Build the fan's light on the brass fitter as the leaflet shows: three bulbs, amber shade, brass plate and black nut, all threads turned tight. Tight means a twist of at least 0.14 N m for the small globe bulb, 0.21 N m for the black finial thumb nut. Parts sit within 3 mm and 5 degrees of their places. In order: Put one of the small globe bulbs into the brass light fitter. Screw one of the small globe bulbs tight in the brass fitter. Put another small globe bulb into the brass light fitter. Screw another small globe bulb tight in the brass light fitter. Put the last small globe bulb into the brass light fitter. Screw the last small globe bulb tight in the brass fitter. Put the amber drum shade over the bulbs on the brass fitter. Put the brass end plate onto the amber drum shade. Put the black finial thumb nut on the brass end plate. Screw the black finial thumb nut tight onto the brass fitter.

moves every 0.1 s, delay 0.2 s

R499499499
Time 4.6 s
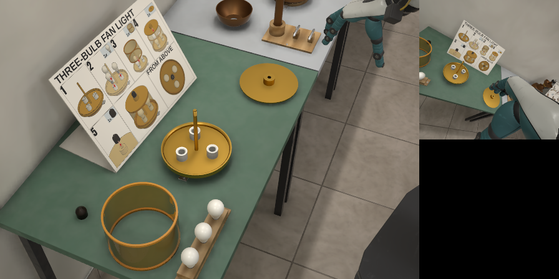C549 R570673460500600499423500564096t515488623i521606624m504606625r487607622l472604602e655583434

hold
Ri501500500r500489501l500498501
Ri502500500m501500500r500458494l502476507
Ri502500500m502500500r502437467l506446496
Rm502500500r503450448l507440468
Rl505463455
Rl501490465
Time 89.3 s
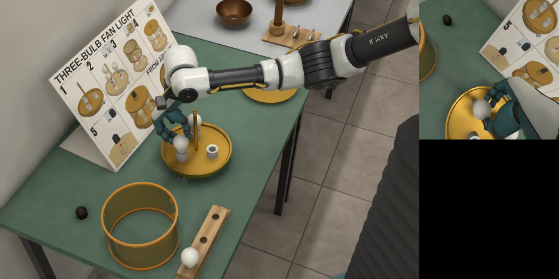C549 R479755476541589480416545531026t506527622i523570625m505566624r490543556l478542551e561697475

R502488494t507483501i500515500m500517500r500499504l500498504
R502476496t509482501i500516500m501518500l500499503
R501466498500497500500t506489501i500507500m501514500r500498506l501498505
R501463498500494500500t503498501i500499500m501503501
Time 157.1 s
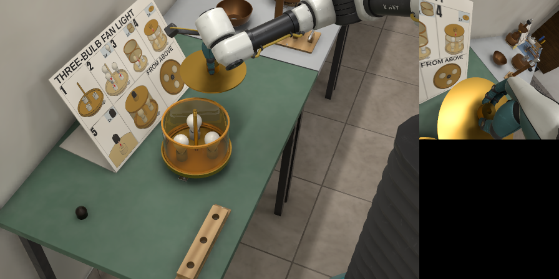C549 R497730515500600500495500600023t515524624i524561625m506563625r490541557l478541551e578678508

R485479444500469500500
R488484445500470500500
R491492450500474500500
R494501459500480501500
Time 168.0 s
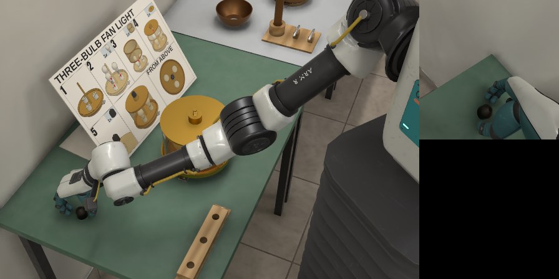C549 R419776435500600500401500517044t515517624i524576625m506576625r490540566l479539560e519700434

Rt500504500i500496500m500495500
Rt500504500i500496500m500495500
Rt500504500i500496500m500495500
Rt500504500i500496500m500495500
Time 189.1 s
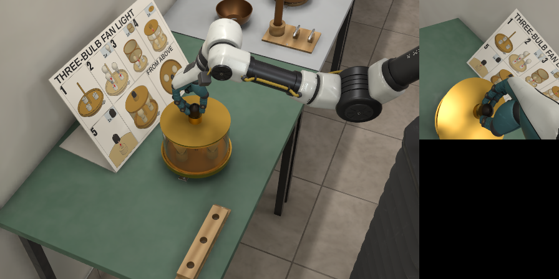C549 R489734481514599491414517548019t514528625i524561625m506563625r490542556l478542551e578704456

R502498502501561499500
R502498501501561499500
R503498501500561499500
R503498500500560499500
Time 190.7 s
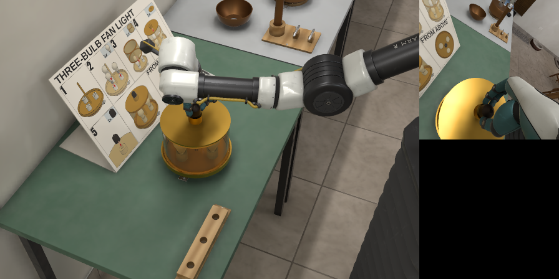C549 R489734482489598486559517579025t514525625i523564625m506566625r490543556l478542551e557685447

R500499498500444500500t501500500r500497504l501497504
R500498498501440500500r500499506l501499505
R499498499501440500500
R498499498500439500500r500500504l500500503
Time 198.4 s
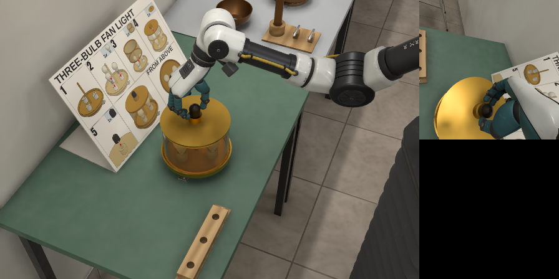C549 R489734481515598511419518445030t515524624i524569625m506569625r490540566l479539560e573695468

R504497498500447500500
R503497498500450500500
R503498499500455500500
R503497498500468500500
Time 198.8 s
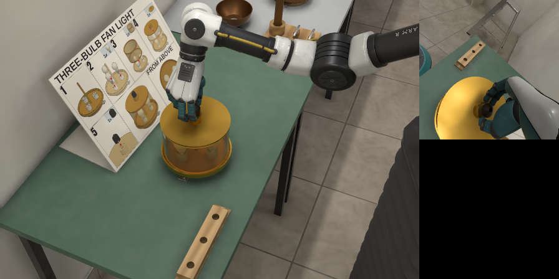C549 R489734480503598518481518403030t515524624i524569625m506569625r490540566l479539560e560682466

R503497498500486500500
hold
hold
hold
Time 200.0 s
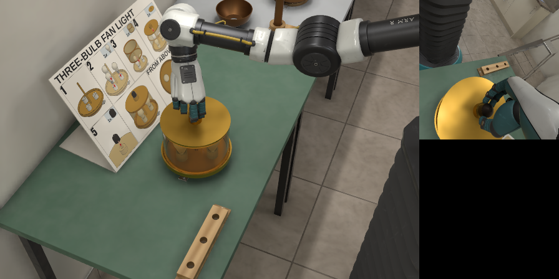C549 R489734480497598517518517403024t515525624i524563625m506564625r490540566l479539560e555674464

R501498500501503500500t501518496i498494498m500495498r500500497l500500497
R501498500501517500500t501514497i499494498m500496498l501500497
R500498499500533500500t501514496i499493498m500493497r500500497
R500498499500542501500t501517495i499491497m500491496r500500497l501501498
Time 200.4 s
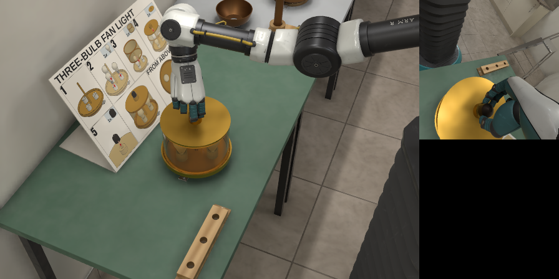C549 R489734481499598518508518402021t515528624i524563625m506564625r490540563l479539557e556677465

R499498499500547501500t502520494i498490497m500490496l501500498
R499498499500552501500t502522493i498489496m499489495r500500497l500500498
R498498500500555500500t502523492l500500498
R498498500500555500500t503526491i498488496m499488495r500501497l500500498
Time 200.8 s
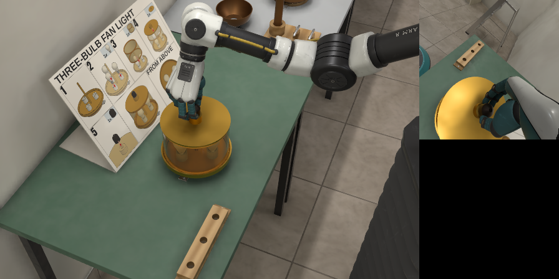C549 R489734481510598515445518419020t515528624i524562625m506563625r490540560l479540555e569692469

R498498501500556501500l500501498
R499498501500557501500r500501498l500501498
R499498502500559500500
R500498502500559500500r499501499l500501499
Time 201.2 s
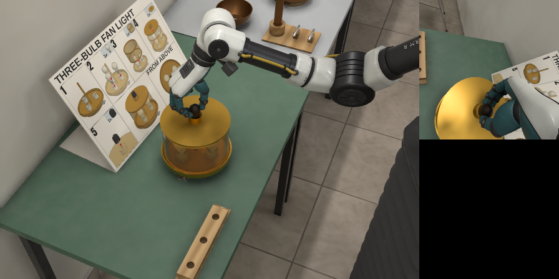C549 R489734481517599503403517485019t515528624i524562625m506563625r490541557l479541552e578701465

R500498502501560500500
R501498502501561500500
R502498502501561499500r500502499
R502498502500561499500
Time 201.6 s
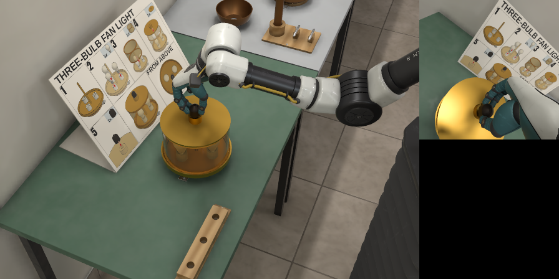C549 R489734481511599487433517572019t515528624i524561625m506563625r490542557l478542551e577703454

R502498501500562499500
R503498501501561499500
R503498500501560499500
R504498500500559499500
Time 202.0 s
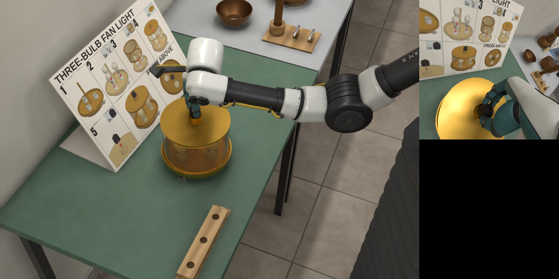C549 R489734482498598482503518598019t514528624i523561625m506563625r490543556l478542551e567696447

R504498499500546499500
R503498500500524499500
hold
Rt506527490
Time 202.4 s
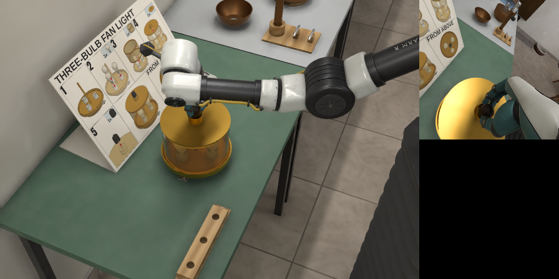C549 R489735482488598487560517578019t513528624i523561625m506563625r490543556l478542551e558685446

hold
Rt503514496i499495498m500494497
Rt499500500i500499500m500499500
Rt499498500i500502500m500502500
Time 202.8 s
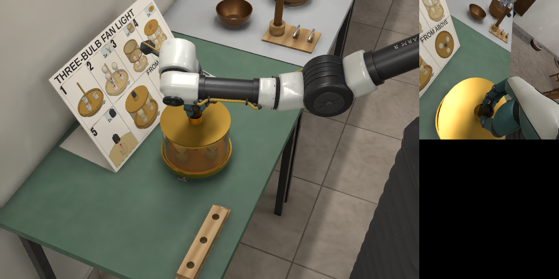C549 R489735482488598487561517577019t514528624i523561625m506563625r490543556l478542551e557685447

Rt500497500i500504500m500504500
R501498499500487499500t500498500i500505500m500505500
R500498499500465499500i500503500m500503500
R499499498500448500500
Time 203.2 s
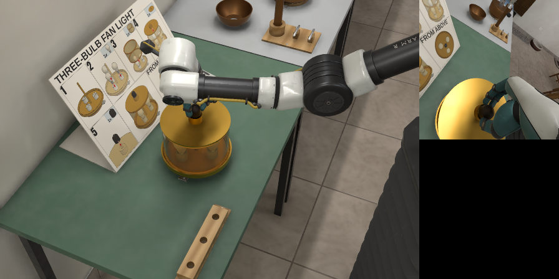C549 R489734482490599486555517581027t513523624i523565625m506567625r490543556l478542551e558686447

R499498498500441500500
R499498499500440500500t501500499i500502500r500499502l500499501
R499498498500440500500t501501500m500501501r500497503l501498503
R499499497501440500500t501501500i500503501r500497504l501498505
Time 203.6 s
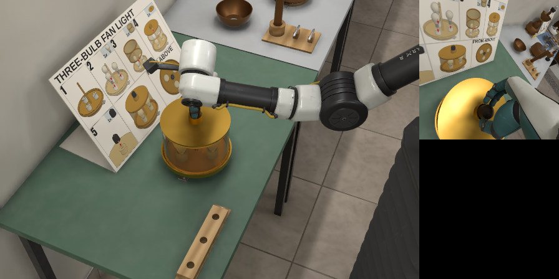C549 R489734482503598483479518596029t513523624i523566625m506568625r490543556l478541551e570698448

R499499497501439500500r500498503
R499498497500440500500t501501500r500500505l500500503
R500498496499440500500l500500503
R501498496499440500500r500501503l500500502
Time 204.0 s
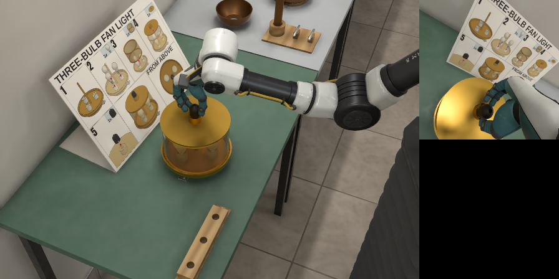C549 R488734481516599493412517545031t514523624i523569626m506569626r490540561l479539556e578703456

R501498496500441500500r500500502
R502498496500443500500l500500501
R503499496499444499500r500500501
R503498497499444499500
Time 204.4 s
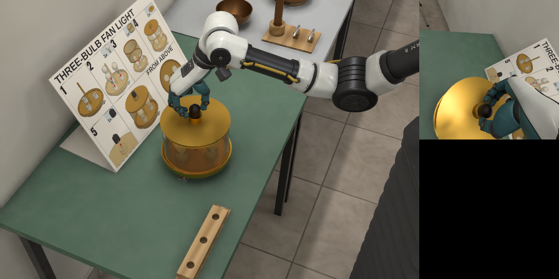C549 R489735481516598508409518464030t515524624i523569626m506569626r490540565l478539558e577699466

R503497498499446499500r500500501
R503497498499447500500m501501500l501500501
R503498498499450500500
R503498498500454500500
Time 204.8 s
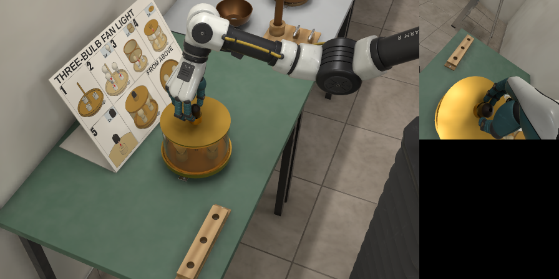C549 R489735481506598517462518409030t515524624i523569626m506569626r490540566l478539559e566688468

R504497498500459500500
R503497498500475500500
R503497499500490500500
hold
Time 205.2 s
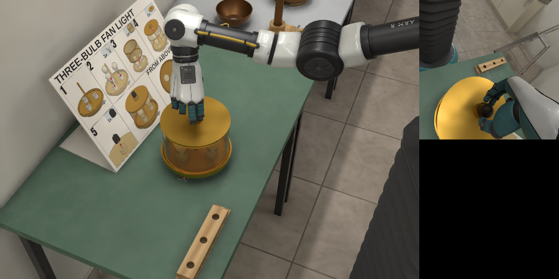C549 R489735480497598517516518403030t515524624i523569626m507570626r490540566l479539560e555675464

hold
hold
hold
Rt500505500i500494500m500494500
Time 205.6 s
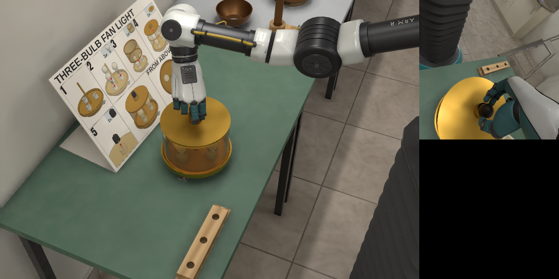C549 R490734481496598517518518403030t515524624i523569626m507570626r490540566l479539560e555675464

hold
R501498499i500494500m500494500
Rt500499500i500494500m500494500
Rt500505499i500497499m499497499
Rt501517495i499492497m499492496r500500498l500500498
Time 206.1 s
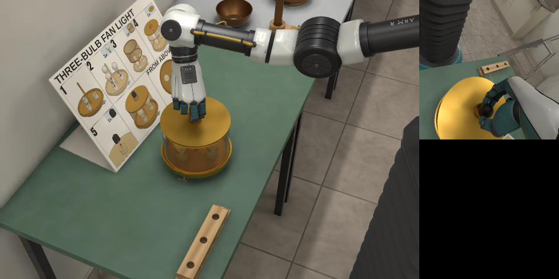C549 R489734481496598517518518403023t515526625i524564626m507565626r490540566l479539560e555674464

Rt502528491i498489495m499489494r500500497
R501498499500503500500t503529489i498487495m499487494r500500497l501500497
R500497499500517500500i498487495m499486494r500500497
R500497498501533500500r500500497l501500498
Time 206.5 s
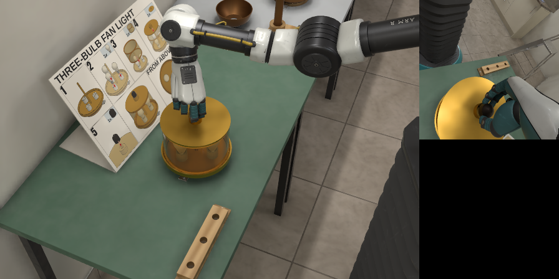C549 R489735481497598517517517403019t515528624i524562625m506563625r490540564l479539558e555675464

R499497499501542500500t502527490m500486494r500500497l500500498
R499498499500547501500r500500497l500500498
R498498499500552501500
R498498500500555501500r500501497l500501498
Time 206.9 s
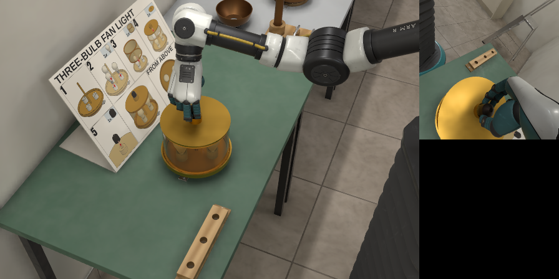C549 R489735481506598517470518406019t516529624i524562625m506563625r490540561l479539555e566688468

R498498500500555500500
R499498501500556500500
R499498501500557500500r499501499l500501498
R499498502501558500500
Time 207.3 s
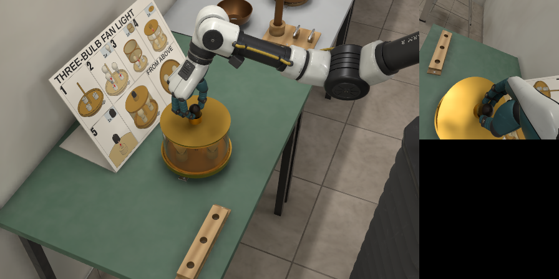C549 R489735481516598508412517455019t515528624i524561625m506563625r490541558l479540553e577699467

R499498502501560500500
R500498502501561500500r500501499
R501498503500561500500
R501498503500560499500
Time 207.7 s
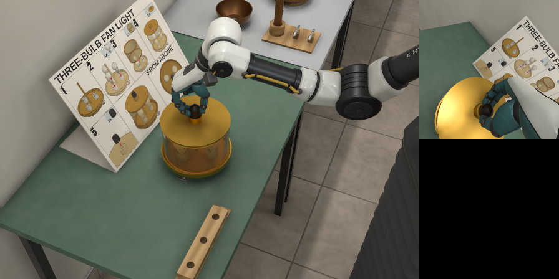C549 R489735481515599493409517537018t515528624i524561625m506563625r490542557l478541551e578704456

R502498502501561499500
R503498502501561499500
R503498501500561499500
R504498501500560499500
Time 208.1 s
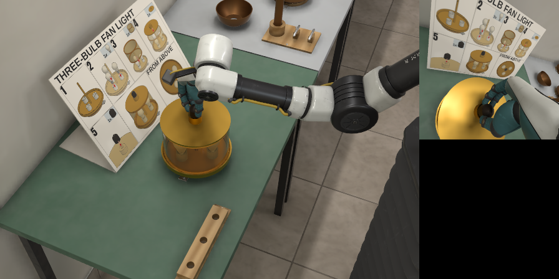C549 R489735481504599483471517594018t514528624i524560625m506563625r490542556l478541551e570699448

R504498500500559499500
R504497500500546499500
R503497500500523499500t505529490i497489497r500501499
hold
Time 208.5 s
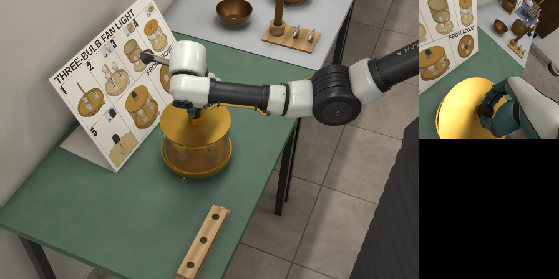C549 R489735482489598486556518581018t513528624i524560624m506563625r490542556l478541551e558686446

hold
hold
Rt503515496i499494498m500493497
Rt500500499i501500500m500499500
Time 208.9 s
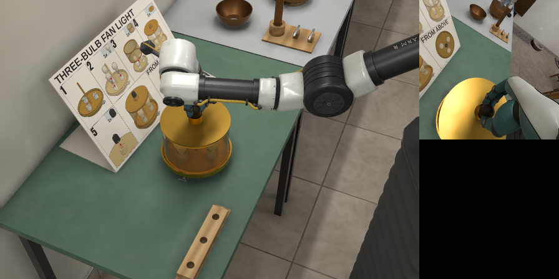C549 R489735482488598487561517578019t513528624i523560625m506563625r490543556l478541551e557685446

Rt500498500i500502500m500502500
R502498499500496499500t500497500i500505500m500504500
R501498499500477499500t501497500i500508500m500506500r500499502l500499501
R500498499500455499500t502498500i500507500r500496503l500498505
R499499499500444500500t502500500r500498506l500499504
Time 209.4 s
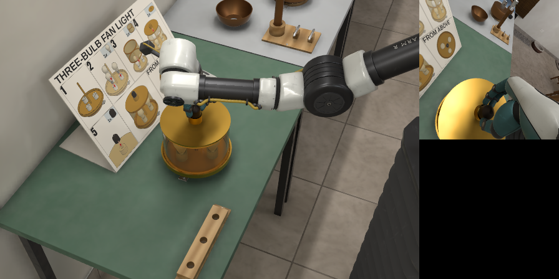C549 R489735482491599486550517585028t513523624i523565625m506567625r490543556l478541551e559687446

R499498499500440500500r500499504
R499498498500439500500t501502500r500500503l501500502
R498499497500439500500r500500502
R499499497500440500500r500500502l500500502
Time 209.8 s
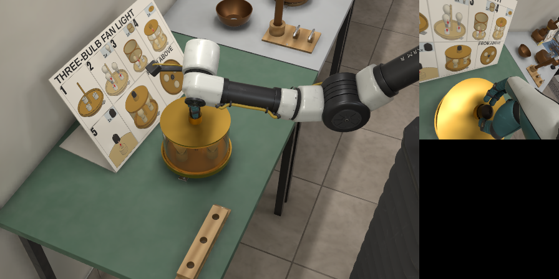C549 R489734482505598483469517593031t515523624i523569625m506570625r490540562l478540555e571700449

R499499497501439500500r500500502l500500502
R500498496500439500500r500500502
R501498496500439500500r500500502l500500502
R501498496499441500500r500500502
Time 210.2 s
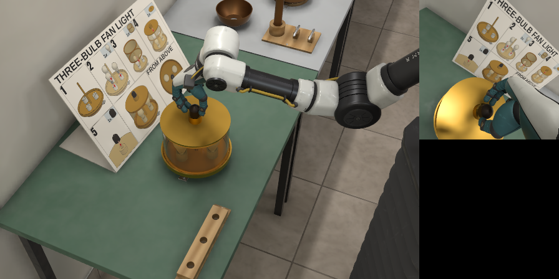C549 R489735481517598497405517525031t515524624i523569625m506570625r490540564l478540558e578703458

R501498496499442500500
R502498497499443500500l501499501
R503498497499444500500
R503498497499446499500
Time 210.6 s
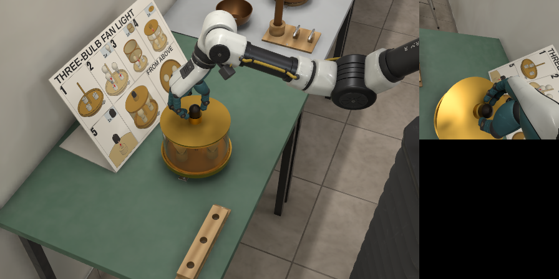C549 R489735481515598510413518454030t515524624i523569625m506570625r490540566l478539559e576698467

R503498497500447499500
R503498497500449500500
R504497498499452500500
R504497499500455499500
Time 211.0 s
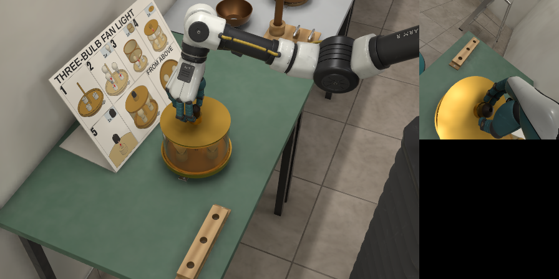C549 R489735480505598518470518406030t515524624i523569625m506570625r490540566l479539560e564687467

R503497499500466500500
R503497498500483500500
hold
hold
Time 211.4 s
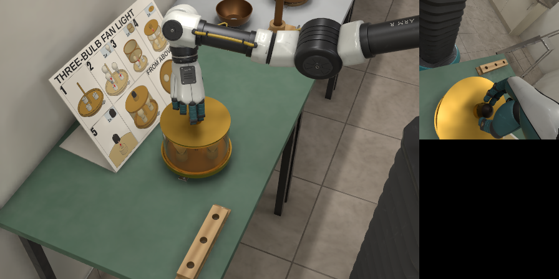C549 R489735480496598517517518403030t515524624i523569625m506570625r490540566l479539560e555675464

hold
hold
R501498498500500500500t500505500i500496500m500495500
R501498499
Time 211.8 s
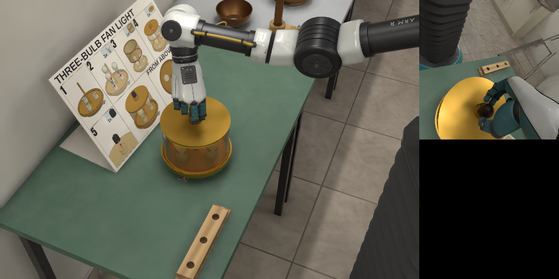C549 R490735481497598517517518403030t515524624i523569625m506570625r490540566l479539560e555675464

Rt500505500i500496500m500495500
Rt500499500i500496500m500495500
Ri500496500m500499500
Ri500498500
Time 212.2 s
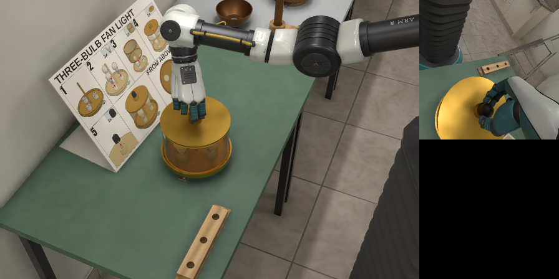C549 R489735481497598517518518403023t516526625i523564625m506564626r490540566l479539560e555674464

Rt500514497i500496499m500494498r500500499l500501499
R501498499500503500500t502525493i499491497m500488495r500500497l500500497
R500498499500517500500i499490497l501500497
R500498498500532500500i498489497m499487495r500500497l501500497
R500498499501541501500t501524492i498489496m499487494r500500497l501501497
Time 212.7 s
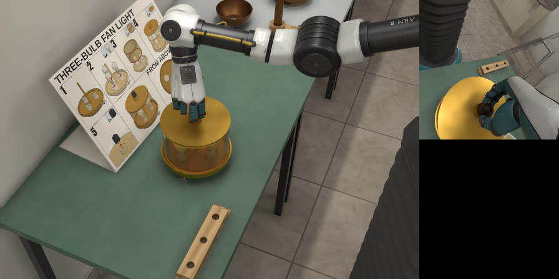C549 R489735481499598517508517402019t516529624i524563625m507564626r490540564l479539557e556677465

R499498499500547501500t501523492m499487495r500500497
R498498500500551501500t502524492r500500497l500500498
R498498500500553500500t502523492i498491497m499488495r500500497l500500498
R498498501500554500500l500500498
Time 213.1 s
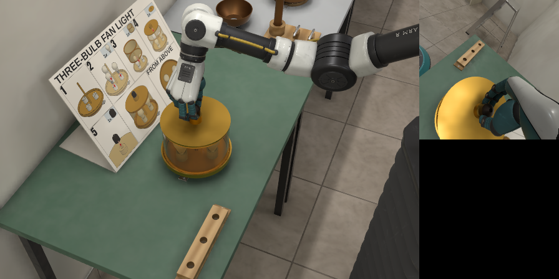C549 R489735481509598515446518418019t516529625i524562625m507563626r490540560l479540554e569691469

R499498501500553501500t501526491i498489496m499486494r500501498l500501498
R499498501500554501500t501529489i498487495m499485493
R499498502500553500500t502531488i498486495m499484493l500501499
R499498502500553500500t502531487r499501499l500501499
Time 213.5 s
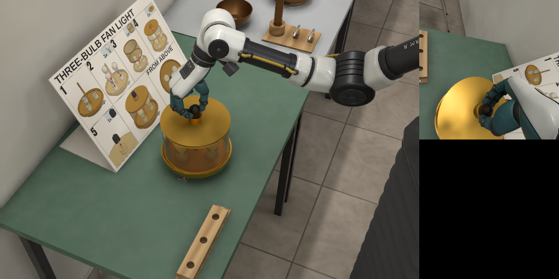C549 R489735481517599503403517480019t516528625i524562625m506563625r491540558l479541552e578701465

R500498502501554500500t502532487
R501498503501553499500r499501499
R501498503501553499500
R502498503501553499500
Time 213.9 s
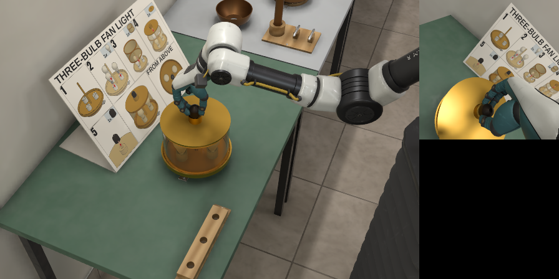C549 R489735481514599490417517553018t516528625i524561625m506563625r490541557l478542551e578704456

R502498502500554500500i498488496r500502499
R503498502500552499500
R503498502500546499500
R503498501501542499500
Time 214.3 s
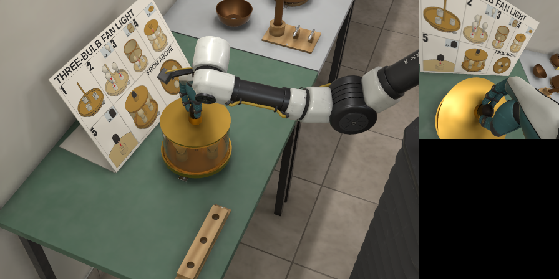C549 R489735481503598483477517596018t514528625i524560625m506563625r490543556l478542551e571699448

R503498501500541499500t509533487i497491496
R503498501499541499500
R504498501499540499500t515533487m499483492
R504498500499534499500
